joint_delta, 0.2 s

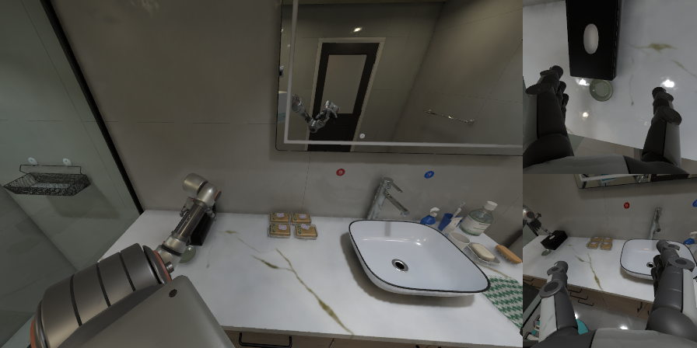R joints 20 37 4 120 -94 71 -114, 518 -195 489, 52 80 -29, 83 -55 -4, 126, tips 0 -75 145, 23 74 147, 0 74 147, -23 74 147. L joints -3 36 30 108 17 -109 104, 362 719 225, 8 35 -93, 59 -77 -24, 126, tips 0 76 145, 23 -74 147, 0 -74 146, -23 -74 146. Torso joints 860. Base. Head 44 30. Camera 115 63 815, 62 60 -50, 69 -72 0

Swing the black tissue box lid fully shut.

done
